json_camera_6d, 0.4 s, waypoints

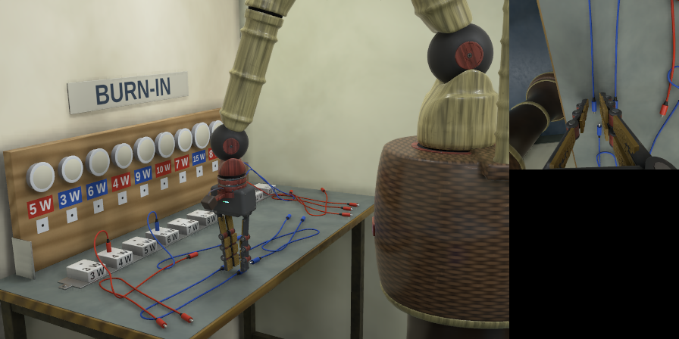R -38 208 1336, 6 96 27, -82 -11 56, 24. Base. Camera 1309, -3 -98 -22
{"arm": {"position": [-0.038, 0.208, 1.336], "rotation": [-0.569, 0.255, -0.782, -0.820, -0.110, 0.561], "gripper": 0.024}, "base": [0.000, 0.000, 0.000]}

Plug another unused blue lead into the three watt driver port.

{"arm": {"position": [-0.038, 0.223, 1.341], "rotation": [-0.570, 0.254, -0.782, -0.820, -0.111, 0.561], "gripper": 0.019}, "base": [0.000, 0.000, 0.000]}
